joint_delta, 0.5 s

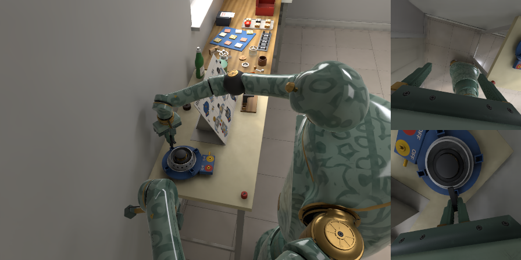R joints 84 23 -91 46 -122 90 37, 629 -251 109, 0 0 -100, 64 77 0, 10. L joints 106 51 -95 114 130 -109 97, 448 226 288, 0 0 -100, 0 -100 0, 110. Torso joints 308. Base. Camera 233 536 1102, 22 -64 -74, -96 -25 -7

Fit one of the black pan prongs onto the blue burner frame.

R473476508448508470484490 L500500500499500500499500 B500500500
